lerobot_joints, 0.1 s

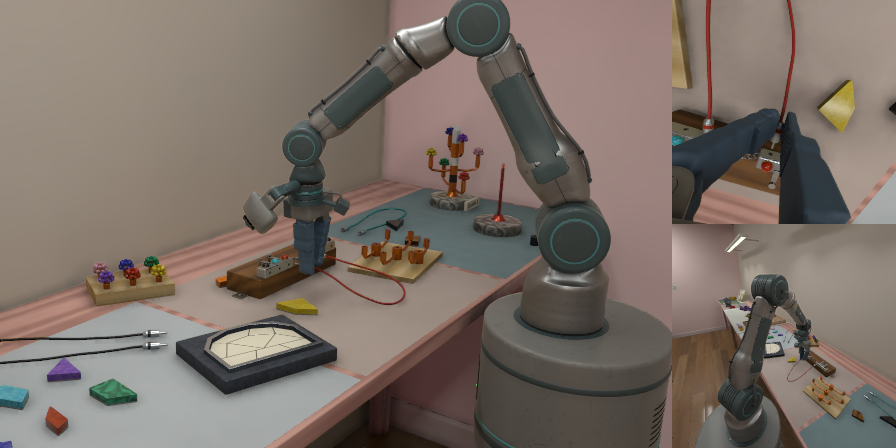R joints -21 23 110 -4 49 27, 492 159 59, -2 -6 -100, 6 100 -6, 8. Torso joints 101. Base. Camera -300 1431 604, 48 -83 -29, -86 -51 3
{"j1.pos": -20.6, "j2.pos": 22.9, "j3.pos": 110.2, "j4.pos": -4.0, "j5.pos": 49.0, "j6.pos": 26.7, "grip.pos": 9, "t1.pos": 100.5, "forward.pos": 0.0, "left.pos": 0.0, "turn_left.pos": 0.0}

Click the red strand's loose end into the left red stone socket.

{"j1.pos": -20.6, "j2.pos": 23.1, "j3.pos": 110.6, "j4.pos": -4.1, "j5.pos": 48.2, "j6.pos": 26.7, "grip.pos": 8, "t1.pos": 100.5, "forward.pos": 0.0, "left.pos": 0.0, "turn_left.pos": 0.0}
